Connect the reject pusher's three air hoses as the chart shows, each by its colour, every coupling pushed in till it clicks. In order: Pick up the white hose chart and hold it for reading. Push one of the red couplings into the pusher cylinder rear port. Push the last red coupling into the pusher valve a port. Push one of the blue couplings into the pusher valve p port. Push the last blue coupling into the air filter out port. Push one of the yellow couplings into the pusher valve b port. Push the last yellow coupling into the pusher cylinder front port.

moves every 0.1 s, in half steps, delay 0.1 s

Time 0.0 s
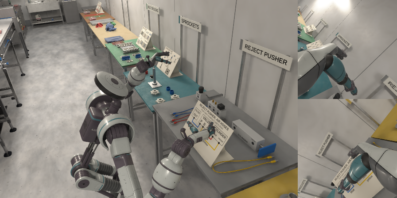C531 R568731546511504599599507488119t521487652i530630654m506630655e470814452 L532691726599513505502521402119t521513652i530370654m506370654e430779749

hold
R500496500 L500494500e517510489
R498484500e502486500 L498482500e544526469
R498468500e502474500 L498468500e566528451
R500454500e504460500 L498454498e573516441
R500444498500500498500e506450498 L498444500500498498500e573500439
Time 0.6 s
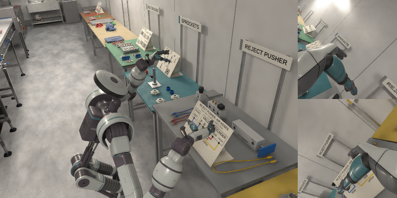C531 R568727546511504599599507488119t521487652i530630654m506630655e471812452 L532686726599513504501521402119t521513652i530370654m506370654e438783744

R498440498e508448497 L498440500e566488443
R498446500e506452498 L500448500e552482450
R500452500e502456502 L500452498e539478457
R500454500e500456502 L500452500e533476456
R500454500e498456502 L498452500e531474456
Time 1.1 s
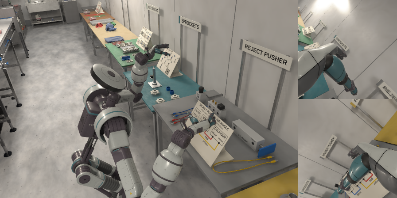C531 R567713546511503599599506489119t521487652i530630654m506630655e472799452 L531672726599513505502521402119t521514652i530370654m506370654e452780731

R498452500e500454502 L498452500e529472454
R500452500e498454502 L500454498e530472450
R500452500e498452500 L502454500e532472444
R502458500e496452500 L504460500e533476436
R502470500e490460503 L504472502e527486430
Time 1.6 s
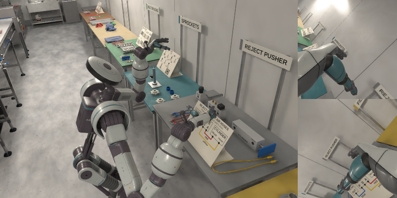C531 R567700546511503599599506489119t521487652i530630654m506630655e472787452 L531659726599512505502521402119t521514652i530370654m506370654e460772719

R502484500500500502500e486472505 L506486502500500502500e523496428
R502500500e488486501 L506504502e522508441
Re496496500 Le516510467
hold
R500494500
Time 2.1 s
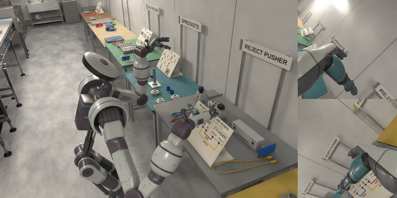C531 R568699546511503599599508489119t521487652i530630654m506630655e470782453 L532658726599514504501521402119t521514652i530370654m506370654e466772704

hold
hold
B502498503
B508493508
B515486516
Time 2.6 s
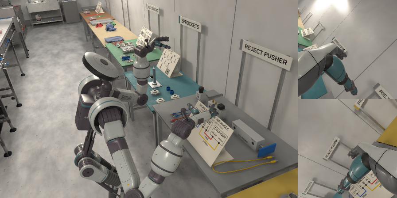C531 R568698546511504599599507489119t521487652i530630654m506630655e470782453 L532657727599513505502521402119t521514652i530370654m506370654e466772704

B523479523
B529474530
B534469535
B537466539
B539465541
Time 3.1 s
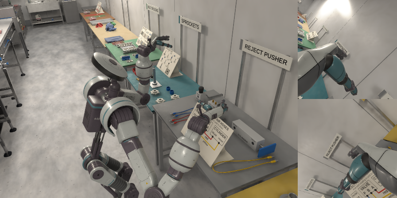C531 R586698556503504600600507497119t521486652i530630654m506630655e496782455 L535658733598513513510521403119t521514652i530370654m506370654e471772705

B541464543
B540465542
R501500502 B539466540
B535469537
B531472533
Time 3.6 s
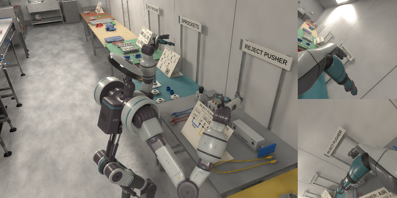C531 R616699579487504599599507513119t521486652i530630654m506630655e539782463 L538658745595514528525521406119t521514652i530370654m506370654e478772707

B525477527
L494498500 B519483519
B511489512
hold
hold
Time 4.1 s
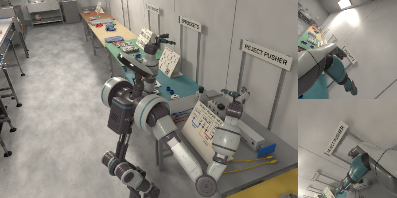C531 R629699591479504598598507520119t521487652i530630654m506630655e565782472 L539658751593514535532521408119t521514652i530370654m506370654e482772709

hold
hold
hold
hold
hold
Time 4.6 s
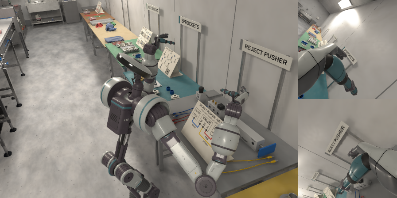C531 R628698591480504598598507520119t521486652i530630654m506630655e565782472 L538658751593513535532521408119t521514652i530370654m506370654e482772709

hold
hold
hold
R503502499 L503502497
R507506494499502497500 L514506486497504501500t500497501i500503501m500504500
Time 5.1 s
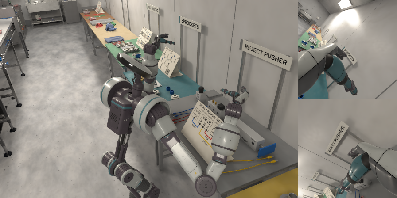C531 R628698591480504598598507520119t521486652i530630654m506630655e565782472 L538658751593513535532521408119t521514652i530370654m506370654e482772709

R510514487496504494500 L530512469495508502500t500493501i500507501m500507500
R520530472493508486500 L548520446491514505500t500490501i500510501m500510500e508498497
R531546457488512476500 L563530426488518508500t500489500i500510500m500511500e500494504
R540558445481518466500 L570536414486524512500t500490500i500510500m500511500e512494496
R543562442476522460500 L573538407484530513500t500490500i500510500m500511500e510488502
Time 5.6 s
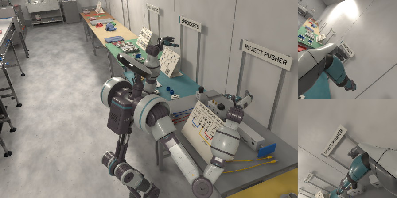C531 R633704586485510598599499515119t521486652i530630654m506630655e560785471 L547662741595518527524517404102t522503653i530381655m506380654e484771708

R543562442471524455500 L573540402482534516500t500489500i500511500m500511500e514484502
R543564444468524457500 L567540402482534518500t500489500i500510500m500511500e505476515
R539562447466526458500 L561540400481536520500t500488500i500511500m500511500e506472516
R538562449463526459500 L555540399483536521500t500489500i500511500m500511500e504470517
R539560449461526458500 L547538396484538524500t500490500i500505500m500505500e511472509
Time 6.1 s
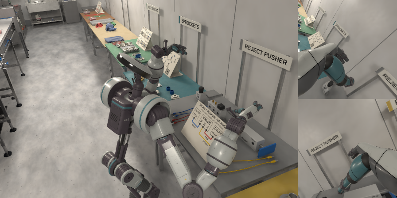C531 R646722570517537591592460499119t521486652i530630654m506630655e547792468 L566674713594534494493502400065t522485653i530399655m506399654e487768709

R541562448460526462500 L542538394484540524500t500498500i500504500m500505500e493460527
R542566446459526463500 L536538392485540526500t500498500i500503500m500503500e470444551
R541568448459524468500 L529540393487540527500t499500500m500501500e454430563
R540562451464522472500 L523538393489542528500t500491499i500507499m500503499e454418563
R538558455470518479500 L522540390490542528500t500499500i500501500m500501500e456412560
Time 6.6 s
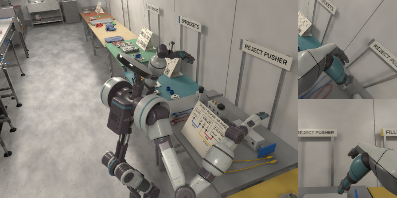C531 R658739556550554568574433500119t521486652i530630654m506630655e535794465 L575685684578549461464485408053t521479653i530406655m506405654e483756717

R532548465478514486500 L522542390491542527500t500496500i500503500m500502500e461408551
R523532475484508491500 L524540389493542527500t500503500i500497500m500500501e496432524
R510516487 L527546392495542528500e539468490
L533548390496542526500t500502500i500498500e568494467
L541548389499540523500
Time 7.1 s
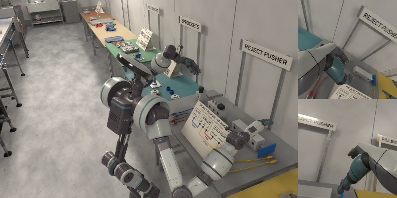C531 R664748549560558555567426504119t521486652i530630654m506630655e531795464 L580697655547561436440468426050t521477653i530407654m506407655e481739725

L547550392501538524500
L554552395503538523500
R500500500 L561556395504538521500e565464464
L567560396506536518500e546420484
L569560401506532516500e547408481
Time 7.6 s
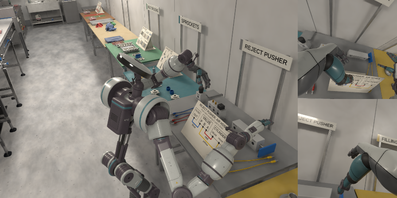C531 R664748549560558555567426504119t521486652i530630654m506630655e531796464 L592711628510568427427455448050t521477653i530407655m506407655e500737714

L570564405507530514500e561448456
L569570407504528510500e572492435
L561568410502524505500
L548562420502518501500
L526548442501512498500
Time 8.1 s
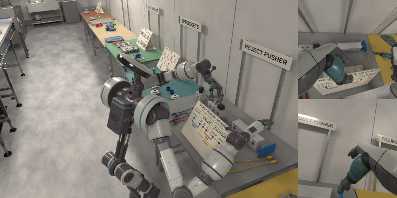C531 R664748548560558555567426504119t521486652i530630654m506630655e531796465 L607728605485571431421449465050t521477653i530407655m506407655e515727703

L509532463499506497500
L501518483
hold
hold
hold
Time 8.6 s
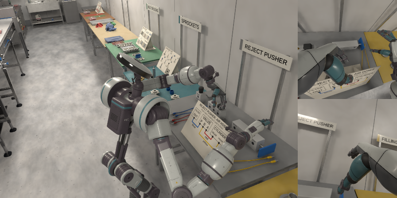C531 R664748549560558555567426504119t521486652i530630654m506630655e531796464 L609734598482571432419450469050t521477653i530407655m506407655e520731697

hold
L496512498t500498500i500502500m500503500
R500500500 L491528496500498500500t500495500i500505500m500506500
L486542492t500491500i500509500m500509500
L480544490t500489500i500510500m500510500
L477550488t500491500i500505500m500506499
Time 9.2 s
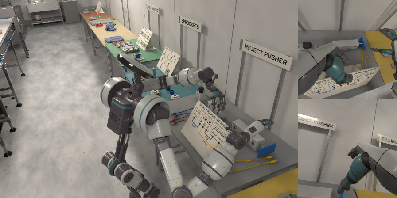C531 R664748549560558555567426504119t521486652i530630654m506630655e531796464 L608738597483571432420450468040t521473653i530412655m506413655e518734697

L474550489t500497500i500505500m500505499
L475546492t500497500i500504500
L479534493t500499500i500503500
L487524495t501491498i500506498m500503499e491508507
L493514495t500499500i500501500m500500501e496502505
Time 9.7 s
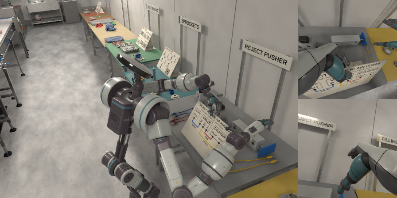C531 R664748549560558556567426504119t521486652i530630654m506630655e531796464 L602750595483571432420450468023t522464653i530421655m506421654e514742699

Lt500497499i500503499m500501500
Lt499503501i500497501m500499501
hold
Li500498501
hold
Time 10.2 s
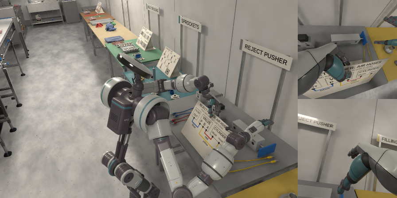C531 R664748549560558555567426504119t521486652i530630654m506630655e531796464 L601752594483571432420450468021t521463653i530421655m506421655e514742699

Lt500497500i500504500m500504500
Lt500495500i500506500m500505500
Lt500495500i500506500m500506500
Lt500496500i500506500m500506500
Lt500496500i500506500m500506500
Lt500496500i500506500m500506500
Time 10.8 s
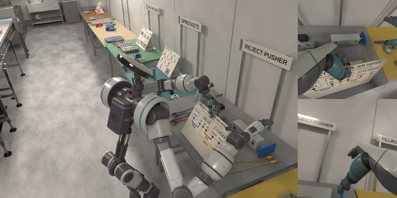C531 R664748549560558555567426504119t521486652i530630654m506630655e531796464 L601752594483571432420450468010t522458653i530427655m506427655e514742699

Lt500496500i500506500m500506500
Lt500496500
Lt500499500m500501499
Lt501488496i500509496m500504497
Lt502476490i499517492m500508495
Lt504467485i499522489m501511494
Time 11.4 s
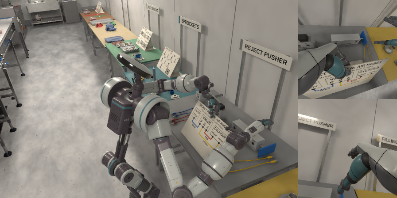C531 R664748549560558555567426504119t521486652i530630654m506630655e531796464 L601752594483571432420450468000t522454653i530434655m506434655e514742699

Lt504469486
Lt504469486i500522490m501511495
hold
hold
hold
